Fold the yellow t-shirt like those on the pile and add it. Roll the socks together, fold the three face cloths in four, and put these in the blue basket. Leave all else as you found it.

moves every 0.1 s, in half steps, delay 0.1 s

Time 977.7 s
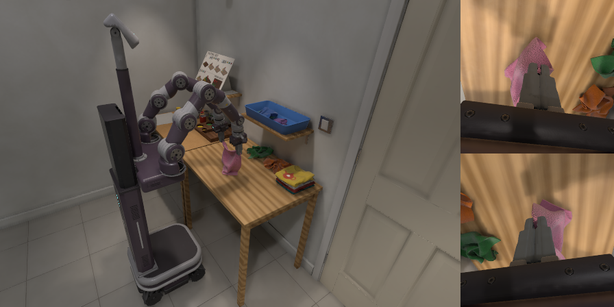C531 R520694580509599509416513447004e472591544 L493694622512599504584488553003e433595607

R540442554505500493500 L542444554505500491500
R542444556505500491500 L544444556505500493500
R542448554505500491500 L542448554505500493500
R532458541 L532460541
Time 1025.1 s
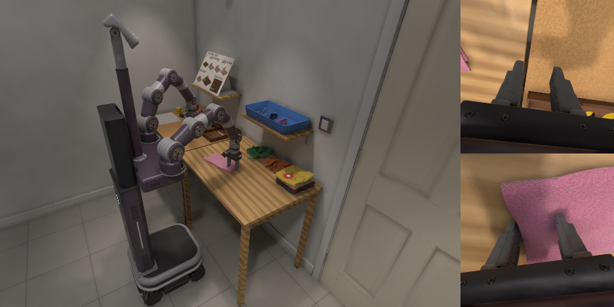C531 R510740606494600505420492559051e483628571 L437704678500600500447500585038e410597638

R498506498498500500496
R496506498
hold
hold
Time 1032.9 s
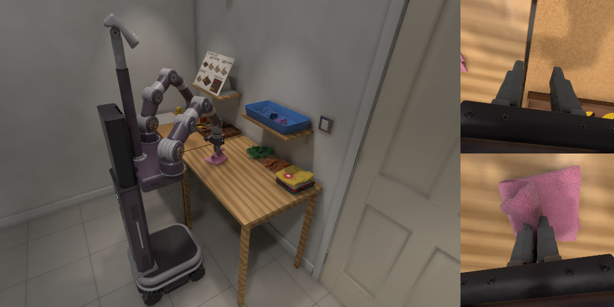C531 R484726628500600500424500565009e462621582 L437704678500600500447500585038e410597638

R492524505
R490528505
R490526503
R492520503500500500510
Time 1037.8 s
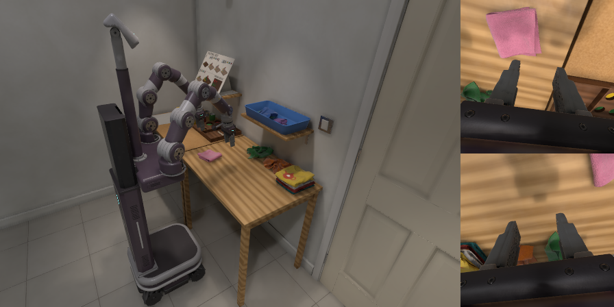C531 R505693604512599507446500584052e464594557 L455687651512599507446500584047e407585615

R500494498 L498494498
R500486498e502488502 L498486498e500488500
R500478498e502476502 L498478498e502478502
R498472498e502470502 L500472498e504472502
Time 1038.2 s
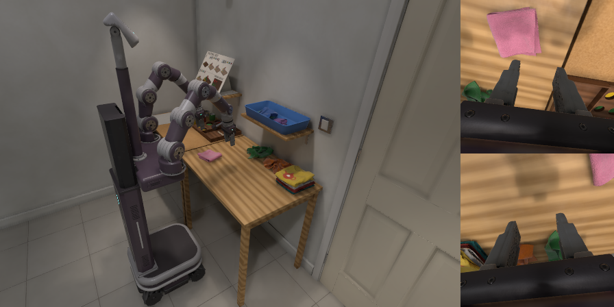C531 R505691604512599507446500584052e464593557 L455685651512599507446501584047e407584615

R498466498e500466502 L500466498e502466502
R500456498e500458500 L500456498e502458500
R500450498e500454500 L498450498e500452500
R498444498e500452498 L498444496e498450498
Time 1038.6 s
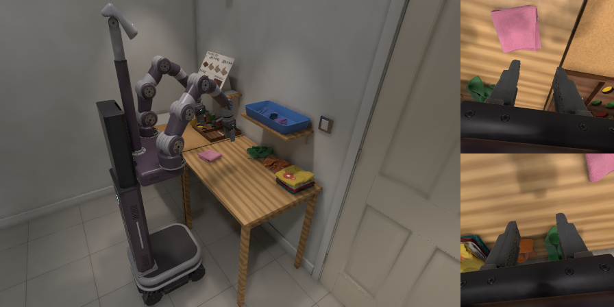C531 R505683604512599507446500584052e464585557 L455677651512599507446501584047e407576615

R498442498e498452496 L498442498e496452496
R500450498e500456498 L500450498e498456498
R500458496500502500500e502458502 L500458498e502458500
R500454498e500456500 L500454498e502456500
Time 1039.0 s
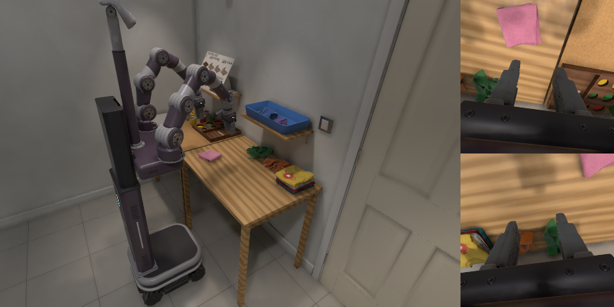C531 R505672604512599507446500584052e464575556 L455666651512599507446501584047e406565614

R498456498e500458500 L500456498e502456500
R498458498e500458500 L498458498e502458500
R498456498e502458500 L498456498e500458500
R500456498e502458500 L498456498e502458500
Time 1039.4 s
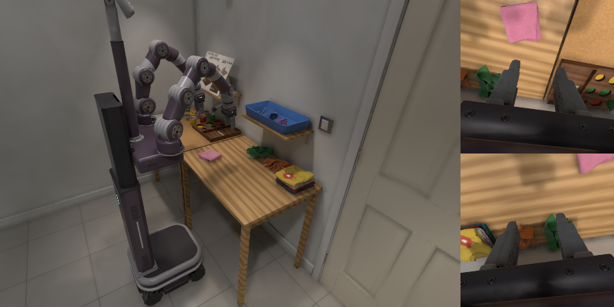C531 R505662604512599507447500585052e464565556 L455656651512599507446501584047e407556614

R500456496e502458500 L500456498e502458500
R500454498e500456500 L500454498e500458500
R498456498e500456502 L500454498e502456500
R498456498e500458502 L498456498e502456502
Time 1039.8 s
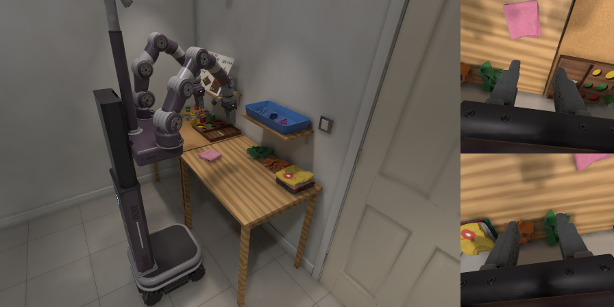C531 R505653604512599507447500585052e464556556 L455646651512599507446501584047e406547614

R498454498e500458500 L498454498e502456500
R498458498e502460500 L498458498e502458500
R498458498e502458500 L498458498e502458500
R500456496e502458500 L500456498e502458500
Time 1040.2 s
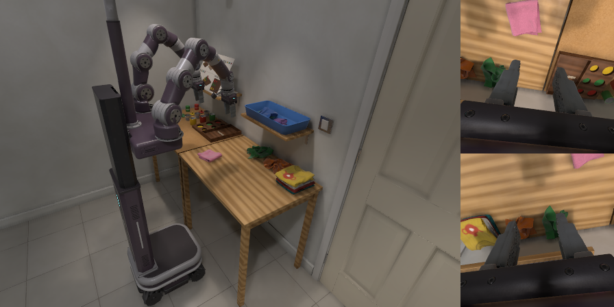C531 R505644604512599507447500585052e464546556 L455637651512599507446501584047e407537614

R500456498e502458500 L500454498e502458500
R500454498e500458500 L498454496e500458500
R498456498e500458500 L498456496e500458500
R498458496e500458500 L498458498e502458500
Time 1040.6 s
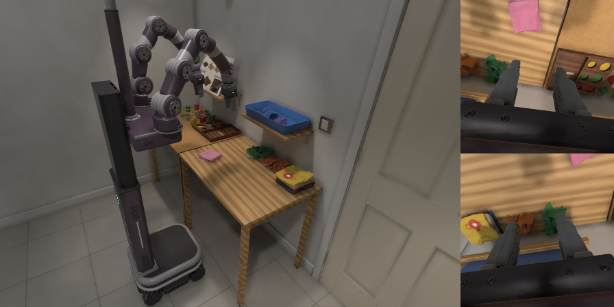C531 R505634604512599507447500585052e464537556 L455628651512599507446501584047e406528614

R498456498e500458500 L500456498e502458500
R500456498e502458500 L500458498e502458500
R500456498e502458500 L500456498e502458500
R498456498e502458500 L498456498e502458500
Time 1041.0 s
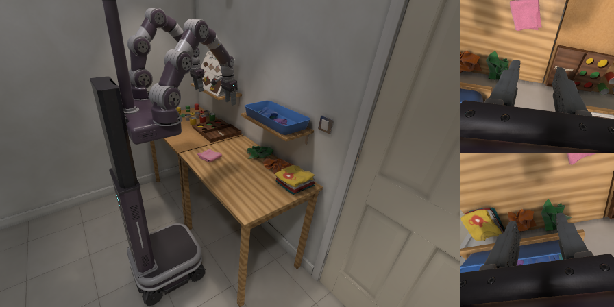C531 R505625604512599507447500585052e464527556 L455619651512599507446501584047e407518614

R498460498e502460502 L498460498e502458502
R498468496e505464506 L498468498e507462505
R500478496e504474504 L500476498e506472503
R500486498e502486502 L500484498e502484500
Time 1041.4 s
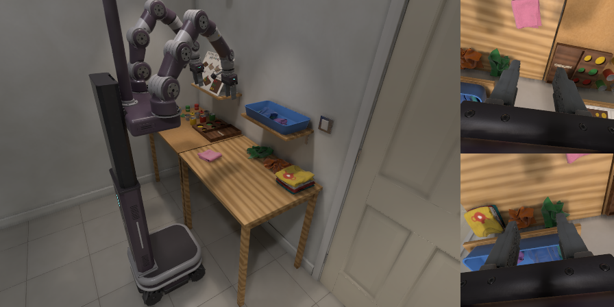C531 R505617604512599507447500585052e464519557 L455611651512599507446501584047e407509615

hold
hold
L498496496
hold
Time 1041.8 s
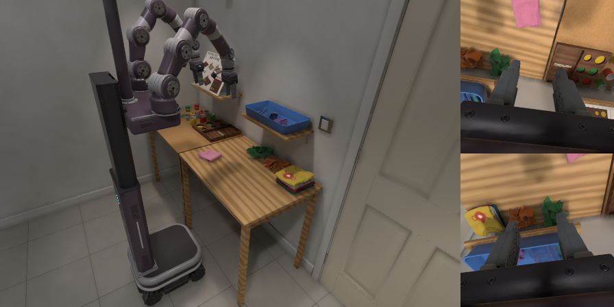C531 R505616604512599507447500585052e464517557 L455610651512599507446501584047e407508615

hold
hold
B506498500
B518494500
B530491501
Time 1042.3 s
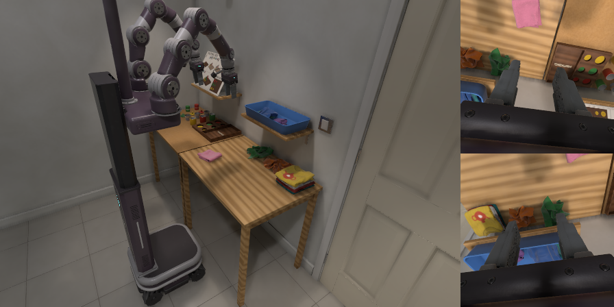C531 R505616604512599507447500585052e465517557 L455610651512599507446501584047e408508615

B539488501
B547485501
B552483501
B554483501
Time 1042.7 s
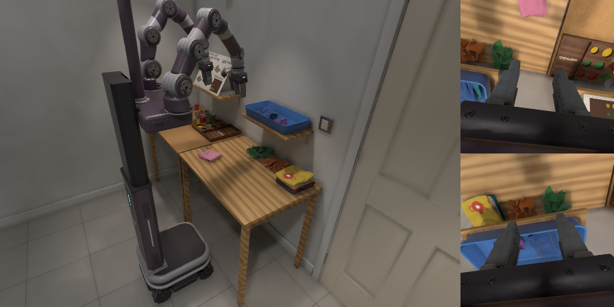C531 R522616609512599507447500585052e482517562 L472610656512599507446501584047e425508620

B553483501
B547485501
B539488500
B530491500
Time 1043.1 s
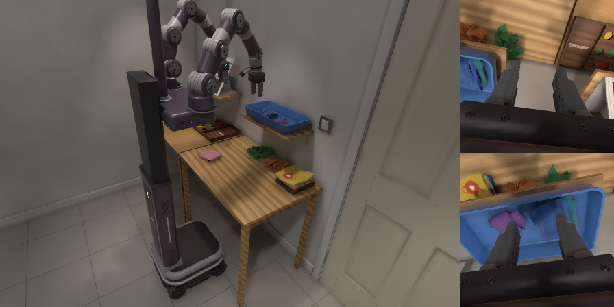C531 R546617616512599507447500585052e504517568 L496610662511599507446500584047e447507625

B518494500
hold
hold
hold
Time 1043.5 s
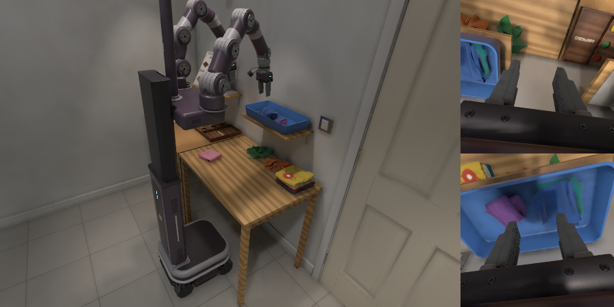C531 R555617618511599507447500585052e513516570 L505610664511599507446500584047e455507627

hold
hold
hold
hold
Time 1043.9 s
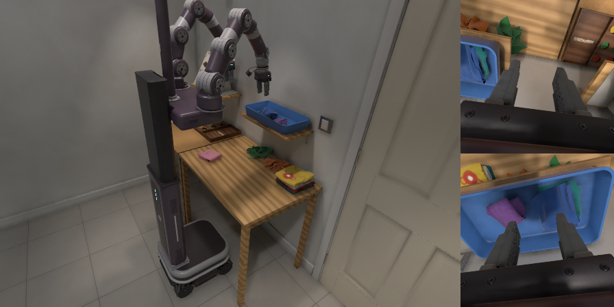C531 R553616618512599507447500585052e513517570 L503610664512599507446501584047e456508628

hold
hold
hold
R508504503
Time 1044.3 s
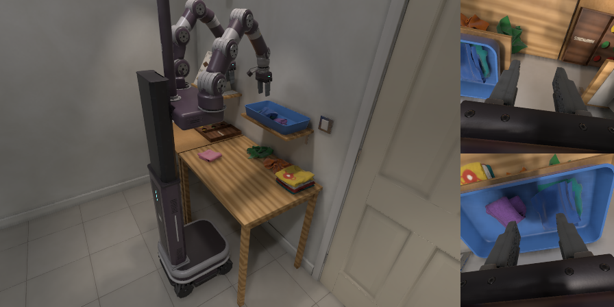C531 R554616618512599507447500585052e513517570 L504610664512599507446501584047e456507628

R521514512500500500495
R536526521
R545536526500500500492
R543544524
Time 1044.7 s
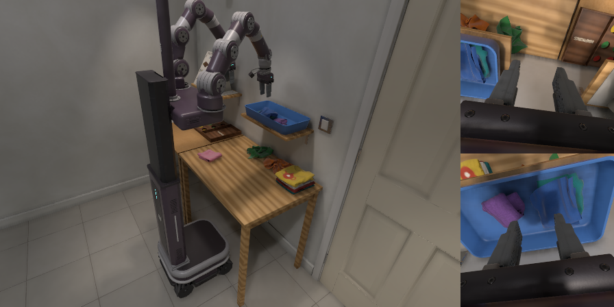C531 R558619620512599507447500585047e517521573 L504610664512599507446501584047e456508628

R538546522502500498497
R532550519
R528554517502500500500
R525560514
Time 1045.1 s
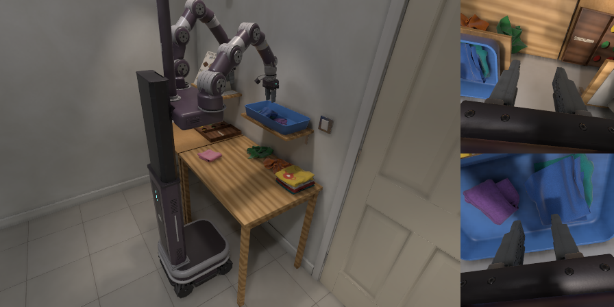C531 R567630626511599507447501585039e524532579 L504610664512599507446501584047e456507628

R521560512500500500497
R515548509
R506532503
R502514500
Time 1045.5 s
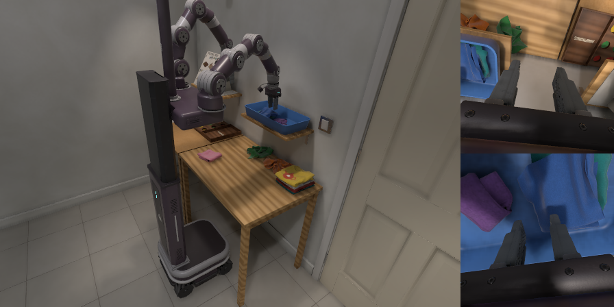C531 R572643629510599506446501584036e529544583 L504610664512599507446501584047e456507628

hold
R498498496
hold
hold
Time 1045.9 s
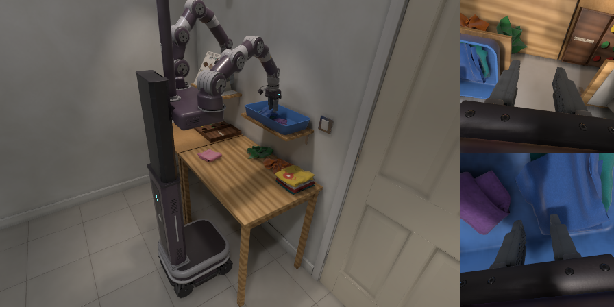C531 R572645629511599506446500584036e529545584 L503610664512599507446501584047e456507628

R496502496
R491506491500500502500
R485514487498500502500
R480522484498500500497
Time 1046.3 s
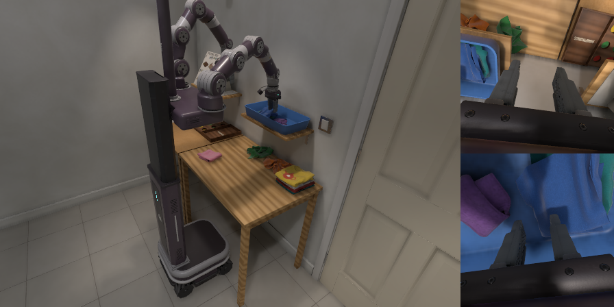C531 R572646628510599506447500584036e529545584 L504610664512599507446501584047e456507628

R482526484498500500500
R484526485498500502500
R487530487
R491530489498498502500
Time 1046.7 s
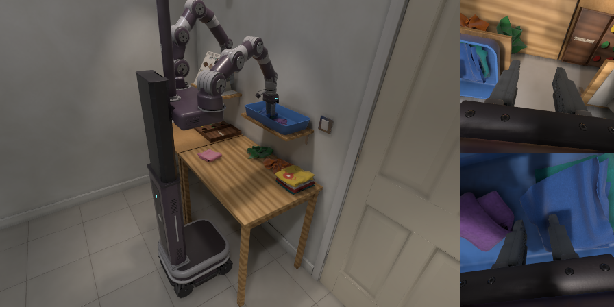C531 R568651626509599505447501585033e529546584 L504610664512599507446501584047e456507628

R493524493
R496514496
R498506496
hold
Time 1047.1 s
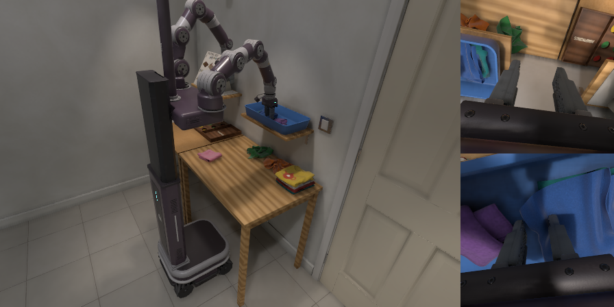C531 R567657625508600504446501584033e530550585 L504610664512599507446501584047e456507628

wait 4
R498500498
hold
R498500498
R498500498
R498500500498500500497
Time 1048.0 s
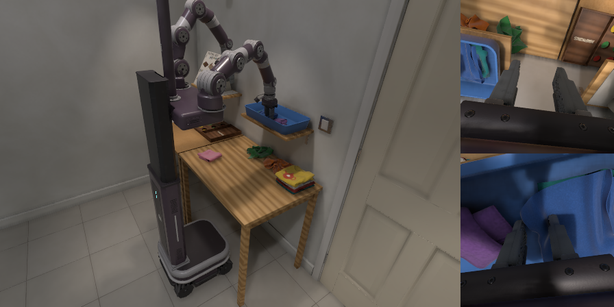C531 R567657624508600504446501584033e530550586 L504610664512599507446501584047e456507628

R498500500498500500497
R496500502500500500495
hold
R498500500500500500497
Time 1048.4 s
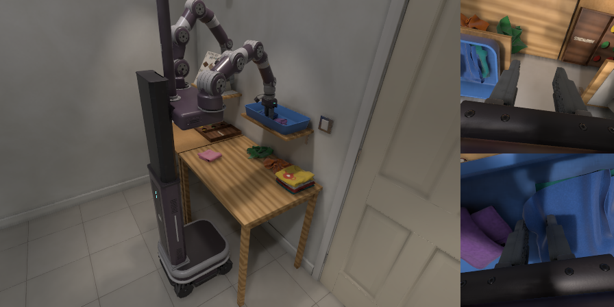C531 R566658625508600503446502584028e530551586 L504610664512599507446501584047e456507628

R498500500
R496500500500500500497
R496498500
R496500500500500500496
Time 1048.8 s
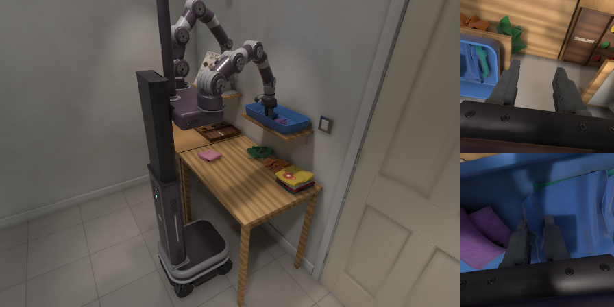C531 R566658626508600503446502584022e529551586 L504610664512599507446501584047e456507628

R496500502
R498500502502500500497
R498500500
R496498500500500500497
